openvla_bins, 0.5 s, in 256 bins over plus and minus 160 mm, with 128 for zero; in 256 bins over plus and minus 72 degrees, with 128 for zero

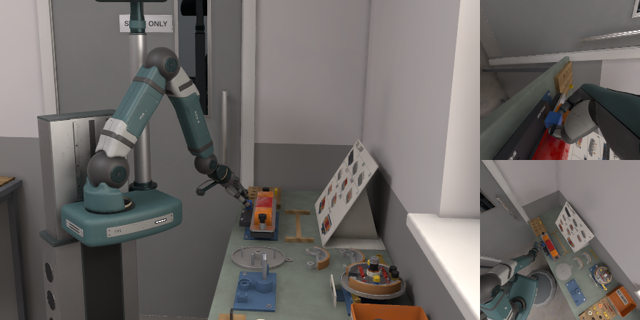R 27 147 1871, 66 75 10, 10 -22 97, 9, tips 15 31 124, 15 65 125, 6 45 62. Base. Camera 627, 1 -97 -23

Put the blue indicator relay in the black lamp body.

126 128 129 129 128 128 0 128 128 128 128 128 128 128 128 128 128 128 128
